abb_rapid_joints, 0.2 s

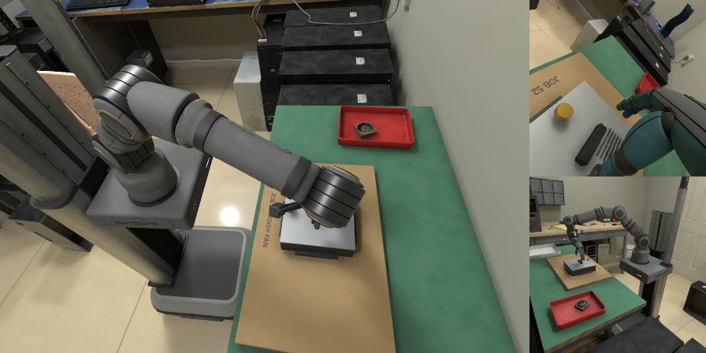R joints 31 39 10 69 29 86 -114, 505 -103 103, 0 0 -100, 7 100 0, 81, tips 12 -11 103, 20 89 104, 5 89 105. Torso joints 511. Base. Camera 474 -395 574, -15 60 -79, 99 10 -11
MoveAbsJ [31.2,39.3,9.9,68.9,28.7,86.1,-114.5], vmax, fine, tool0;
g_MoveTo 80.6;
Set_thumb [12.3,-10.6,103.1];
Set_index [20.1,89.4,104.2];
Set_middle [5.2,89.2,105.2];
Set_torso [510.7];
Set_base [0.0,0.0,0.0];

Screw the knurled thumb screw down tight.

MoveAbsJ [30.9,41.3,10.9,65.8,25.2,91.9,-120.8], vmax, fine, tool0;
g_MoveTo 71.7;
Set_thumb [12.3,1.9,104.1];
Set_index [20.1,81.4,105.2];
Set_middle [5.2,80.1,105.3];
Set_base [0.0,0.1,0.0];
